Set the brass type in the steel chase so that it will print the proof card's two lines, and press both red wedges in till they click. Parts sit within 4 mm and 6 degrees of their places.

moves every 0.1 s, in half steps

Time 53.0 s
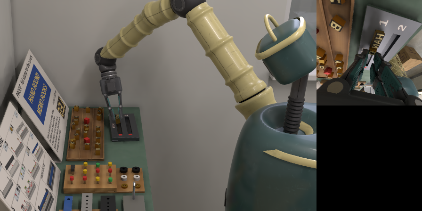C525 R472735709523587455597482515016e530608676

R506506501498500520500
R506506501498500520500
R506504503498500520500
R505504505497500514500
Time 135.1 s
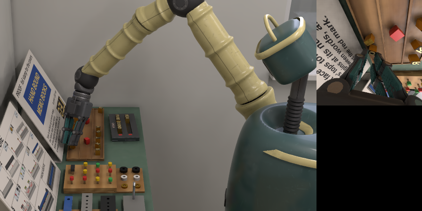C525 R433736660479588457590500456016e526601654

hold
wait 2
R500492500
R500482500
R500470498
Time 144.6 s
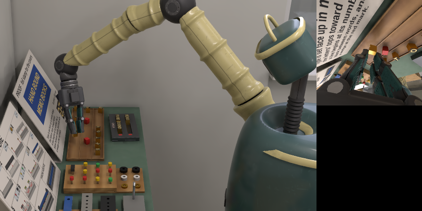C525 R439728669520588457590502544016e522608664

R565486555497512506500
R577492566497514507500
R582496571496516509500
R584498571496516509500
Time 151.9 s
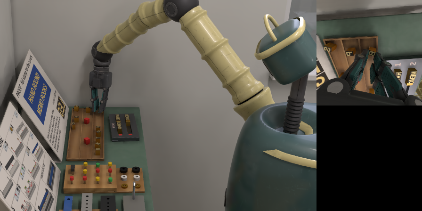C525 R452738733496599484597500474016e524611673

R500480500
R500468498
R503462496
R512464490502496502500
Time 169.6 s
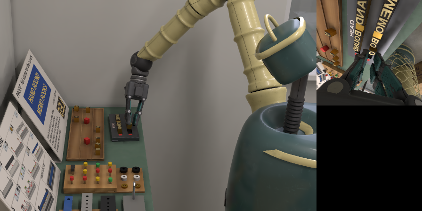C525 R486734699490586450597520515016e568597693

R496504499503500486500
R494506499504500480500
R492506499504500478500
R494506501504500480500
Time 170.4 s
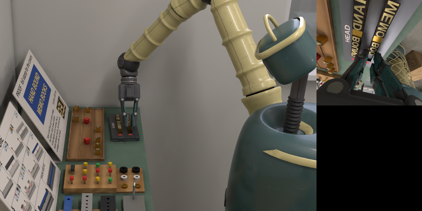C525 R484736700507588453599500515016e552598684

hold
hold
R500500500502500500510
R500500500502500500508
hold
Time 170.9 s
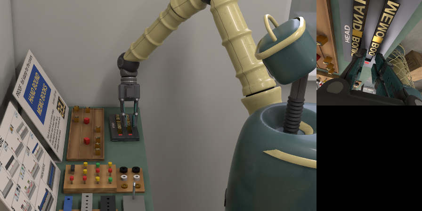C525 R484737700507588453599500515026e552598684

hold
R500494500
R498490500
R500484498
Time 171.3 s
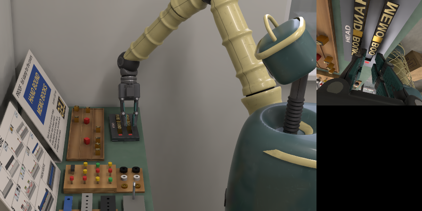C525 R484736700507588453599500515024e552598683

R500478498
R499476496500492500500
R494478489500482500500
R488482477498460500500
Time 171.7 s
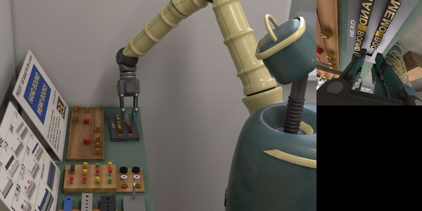C525 R484731699510588454598501521024e553596681

R482486464500434500500
R476490455500416500500
R471492450500406500500
R471496450500402500500
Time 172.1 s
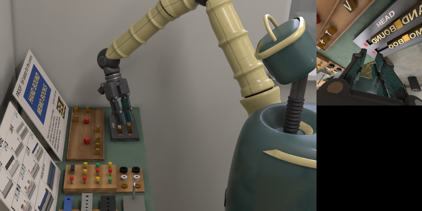C525 R479728690533588467569501573024e545598677

R469498451500400498500
R466500453500402498500
R464500454500402500500
R464502454500402502500
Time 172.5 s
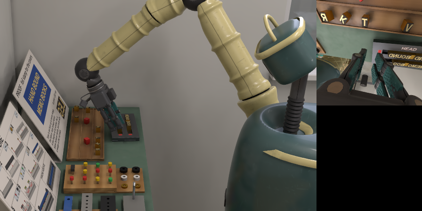C525 R472728680547588499500501600024e535599667

R460502454500402502500e483496460
R460504454502404500500e489494463
R462506456502410500500
R466508463500426500500
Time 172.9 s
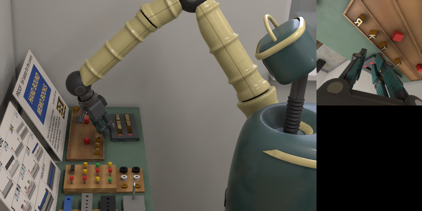C525 R463729670535588531433501574024e532598659

R478510476500450502500
R488510488500474502500
R497504495500490502500
hold
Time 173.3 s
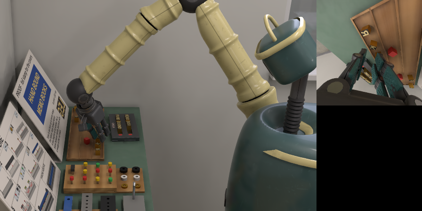C525 R460731667526588539417500555024e532598656

hold
hold
R500508500
R502516500
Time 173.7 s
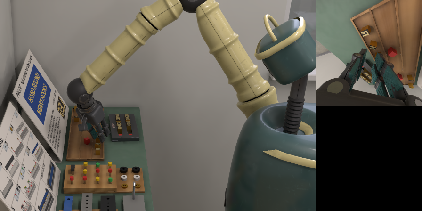C525 R460732667525589539417500555024e532598656

R502520500
R500518500
R500512500
R500506500500500500476
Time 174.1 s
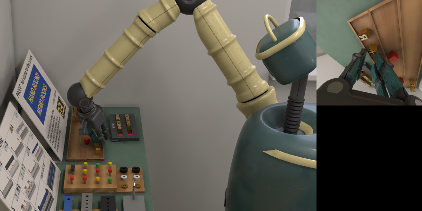C525 R460736667526589539417500556024e529599656

hold
R500500498
hold
R500498498
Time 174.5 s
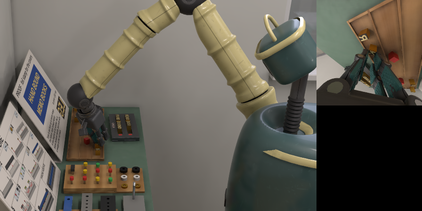C525 R460736667526589539417500556016e529600656

R500492500
R500482500
R500470500
R502464500500502500500e519488510
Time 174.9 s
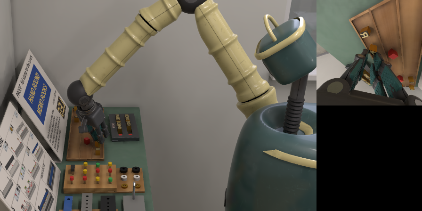C525 R460731667525589539417500556016e533597657

R507466503498512498500e516492513
R512474512498528498500e510498512
R524484525497554495500
R536490535495576495500
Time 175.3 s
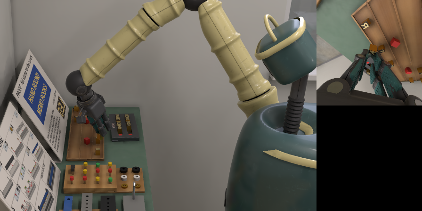C525 R463726670535589530432502573016e534597659

R541494540493590495500
R543496543491598496500e519512561
R541498542490600498500e532510569
R543500543490600498500e544504567
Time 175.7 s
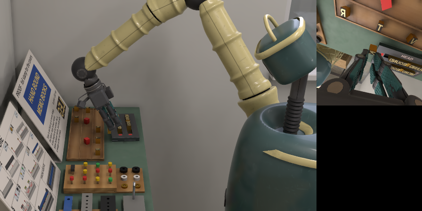C525 R472726679546588494496509600016e538599671

R541502542492598500500e555498563
R539502540491598502500
R537504542493598505500
R535506541495598507500
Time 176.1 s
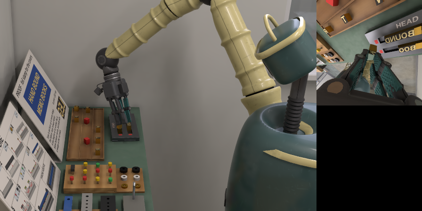C525 R480726688527587459565515574016e552598684

R533506541495594507500
R530506536497586507500
R521508526499562504500
R513510517500538502500
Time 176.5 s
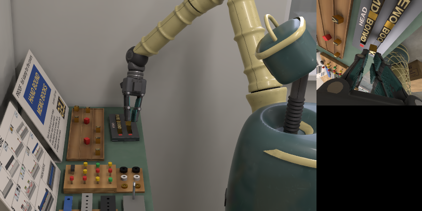C525 R486728696493586449595521522016e568594689

R503508507500518502500
hold
hold
R500498498
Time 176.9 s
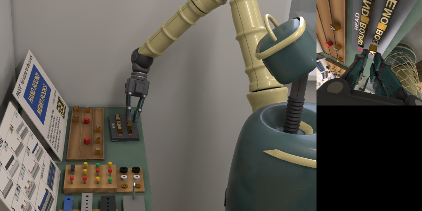C525 R487729697488586450597522514016e570594690

hold
hold
R500502498
R499506496
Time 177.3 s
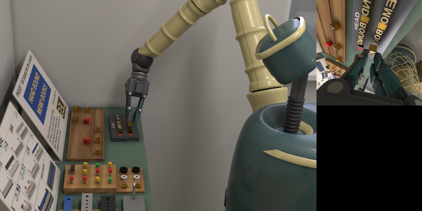C525 R487730696488586450597522514016e570594690

R499508496502498500500
R500510498
R500510500
R500510500
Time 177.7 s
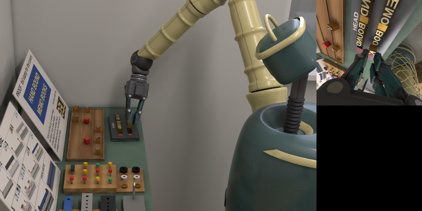C525 R487732696489586450596522515016e569595691

R500510500
R500508498
R500506498
R502504500
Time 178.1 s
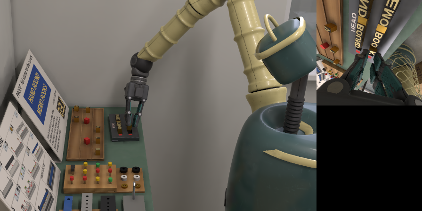C525 R487734696489586450596522515016e568596691

R504502501500500498500
R502502498501500496500
R498502498501500492500
R496504499503500484500
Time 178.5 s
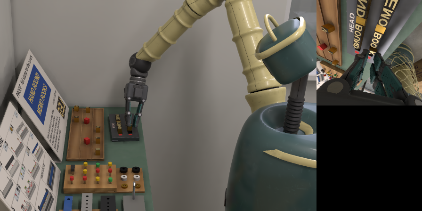C525 R487734696493587451597517515016e566596690

R494506499504500480500
R492506499504500478500
R492506500502500480500
R494506501500500488500
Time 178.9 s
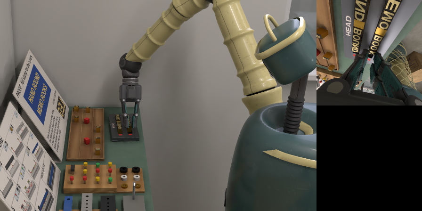C525 R485736696506588453599502516016e554597683

R498504502501500494500
R500500502
hold
hold
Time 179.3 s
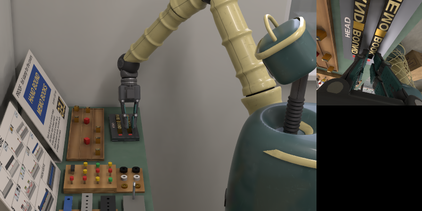C525 R485736697507588453599500516016e551597682

R500500502500500500510
R500500502500500500504
hold
hold
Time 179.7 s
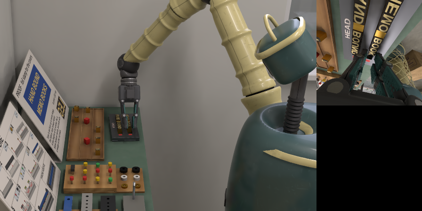C525 R485737697507588453599500516020e551597682

hold
hold
R500498498
R500492498
R500484498
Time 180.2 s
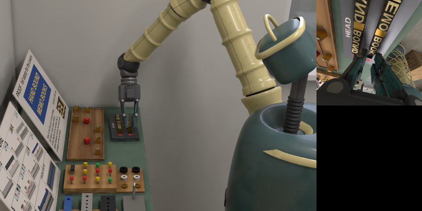C525 R485735697507588453599500516020e552596681

R500478500
R493476503500506500500
R482476509500516500500
R463480522500534500500
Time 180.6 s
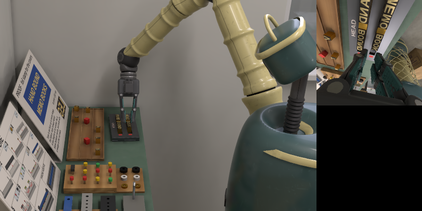C525 R482730698503588453600500507020e553595680

R436484539500560500500
R412490555500582500500
R400494565500594500500
R395496570500600500500
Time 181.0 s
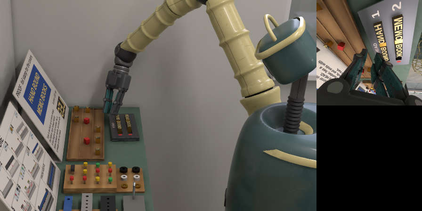C525 R463728711476588459585499447020e547597678

R395496572502602502500
R397498572502602502500
R401500573502602502500
R405504574502600500500
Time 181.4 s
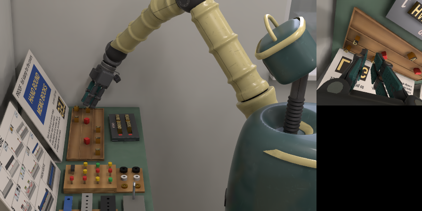C525 R440729727455588487525498403020e533601668

R410504568504594501500
R422506558504582503500
R445508541504558503500
R469510523502534502500
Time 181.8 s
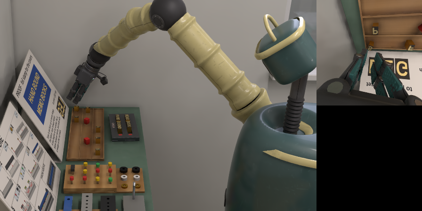C525 R426731738455589511473498404020e513612652

R488506510
R498502502502504500500
hold
R500500498
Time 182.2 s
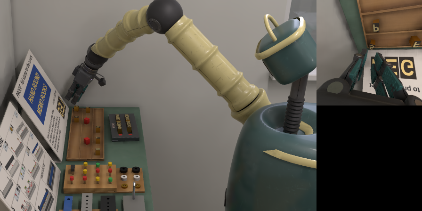C525 R425731739455588513470499405020e511614650

R502502500
R504512503
R502520502
R500522500
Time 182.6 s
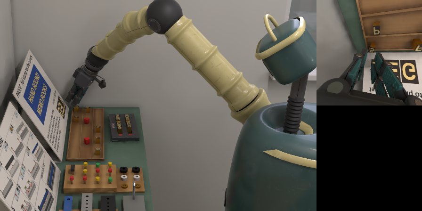C525 R425734739455588513470499405020e510615651

R502518500
R502512500
R500504500500500500480
hold
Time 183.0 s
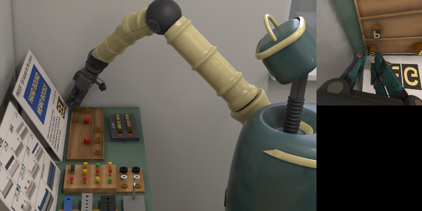C525 R426737740455589513470499405015e510616652

hold
hold
R500496498
R500488498
R500478498
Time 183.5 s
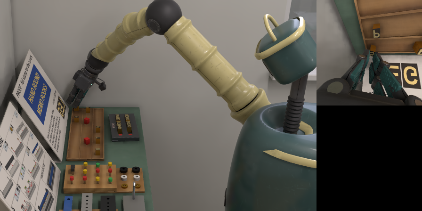C525 R426736740455588513470499405011e510615652

R500466500
R505462497500496500500
R517464487500488500500
R534472472500472500500e544460512
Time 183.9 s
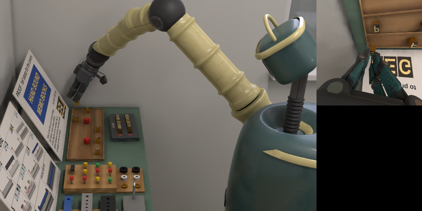C525 R427729738455588512474499404011e514611650

R558484454500450500500
R577496439500436500500
R586504433498430500500
R577510439498434498500
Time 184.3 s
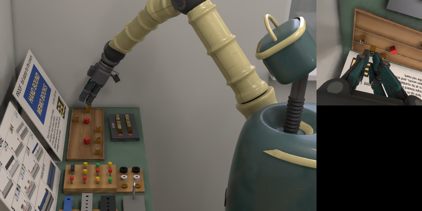C525 R442727726453588492517500401011e532599662

R553518455498452498500
R531518475498472498500
R512512490498488500500
R503502496
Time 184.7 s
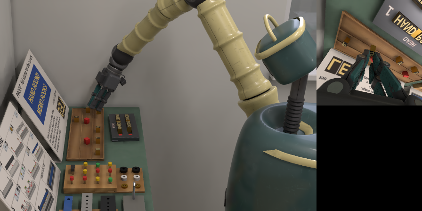C525 R450730720457588481540500408011e539598669

hold
hold
R500508498
R499518496
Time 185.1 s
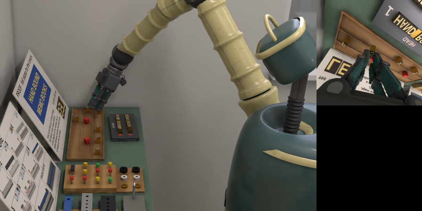C525 R450730720457588481540499408011e539598669

R498522498
R500522500
R500518500
R500512498
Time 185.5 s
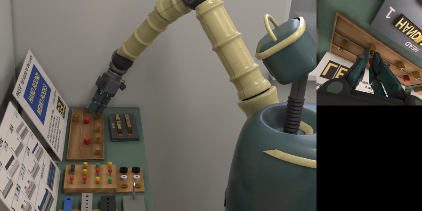C525 R450735720457588480540499408011e538600672

R500506498
R500504498
hold
hold
R500500500500498500513
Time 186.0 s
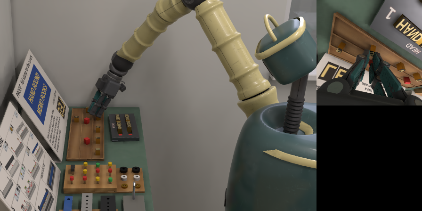C525 R450736719457588481540499408011e537600672

hold
R500500500500500500500
hold
R500498498
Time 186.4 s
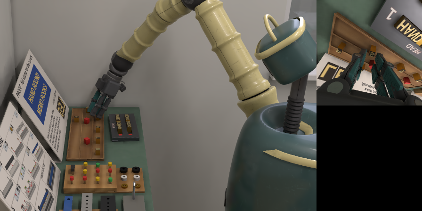C525 R450736720457588480541499409024e537601672

R500494498
R500488498
R500482498
R500478498500498500500
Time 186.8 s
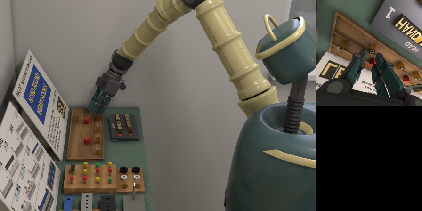C525 R450734719457588480541500409024e538600671

R500484498500488500500
R500492498500474500500
R503498494500450500500
R503496493500428500500
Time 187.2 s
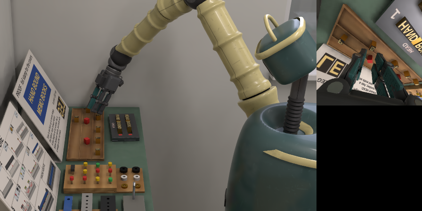C525 R450732718464588469565500424024e539602678

R506498491500414500500
R507498493500406500500e479540545
R510498492500404498500
R510498490500406498500
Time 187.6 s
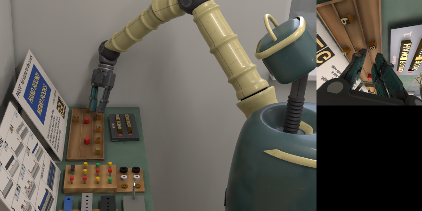C525 R452731717488588454597501475024e536608684

R509498494498410500500
R508500501498418500500
R506502503500438500500
R502502500500462498500
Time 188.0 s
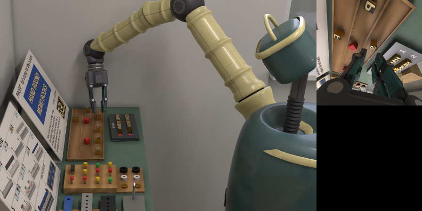C525 R454732717515588455594501533024e530615688

R502498500500482500500
hold
hold
hold
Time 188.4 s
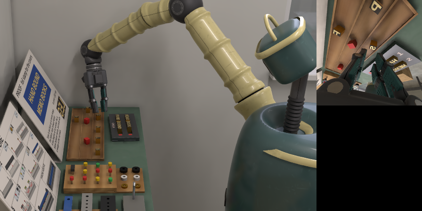C525 R454731718518588456591501541024e529616688

R498498498
hold
R500498498
R499498496
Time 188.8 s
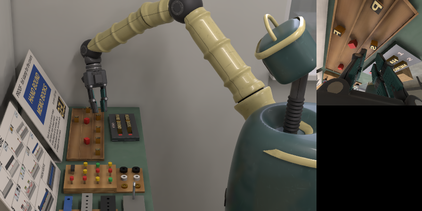C525 R454731717518588456591501540024e529616688

hold
hold
hold
R502508502
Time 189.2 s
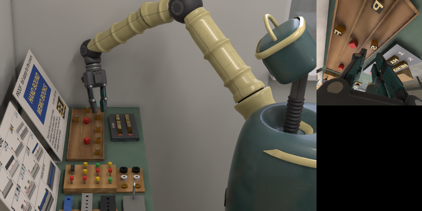C525 R453731717518588456591501540024e529616688

R504516503
R502520500
R500518500
R500512498
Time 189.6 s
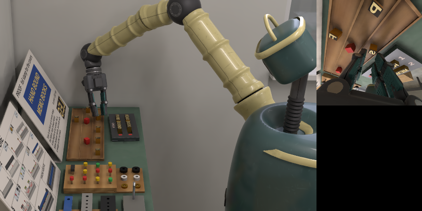C525 R454736718518588456591501540024e528618689

R500504498500498500476
hold
R500500500
hold
R500498500
